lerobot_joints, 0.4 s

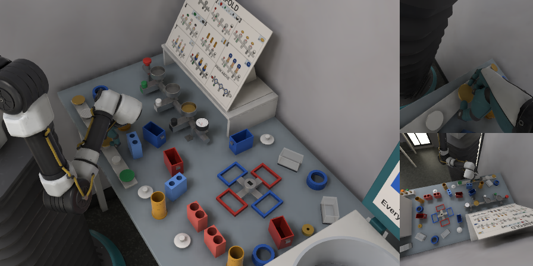R joints -11 11 119 47 -94 -67, 293 -168 22, 0 0 -100, 18 98 0, 25, tips 16 19 106, 17 74 108, 6 44 69, -10 40 62, -21 40 56. Torso joints 424. Base. Camera -556 -792 1186, 63 22 -74, 33 -94 0
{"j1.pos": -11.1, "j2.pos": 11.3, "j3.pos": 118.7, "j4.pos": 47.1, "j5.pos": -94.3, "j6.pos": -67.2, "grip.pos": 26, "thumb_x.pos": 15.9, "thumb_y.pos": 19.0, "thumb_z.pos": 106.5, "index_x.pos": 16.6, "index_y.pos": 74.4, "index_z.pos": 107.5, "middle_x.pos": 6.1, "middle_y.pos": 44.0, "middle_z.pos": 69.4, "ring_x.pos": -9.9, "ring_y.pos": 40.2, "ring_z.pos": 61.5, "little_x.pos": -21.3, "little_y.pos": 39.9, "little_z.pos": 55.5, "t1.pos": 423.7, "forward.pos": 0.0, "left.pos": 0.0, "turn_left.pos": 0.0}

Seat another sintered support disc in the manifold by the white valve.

{"j1.pos": -8.2, "j2.pos": 17.3, "j3.pos": 128.9, "j4.pos": 54.1, "j5.pos": -100.5, "j6.pos": -55.2, "grip.pos": 11, "thumb_x.pos": 16.1, "thumb_y.pos": 22.2, "thumb_z.pos": 105.7, "index_x.pos": 17.1, "index_y.pos": 70.7, "index_z.pos": 106.7, "middle_x.pos": 6.1, "middle_y.pos": 44.0, "middle_z.pos": 64.6, "ring_x.pos": -9.8, "ring_y.pos": 41.2, "ring_z.pos": 58.0, "little_x.pos": -21.1, "little_y.pos": 40.6, "little_z.pos": 52.3, "t1.pos": 423.8, "forward.pos": 0.1, "left.pos": 0.1, "turn_left.pos": 0.0}
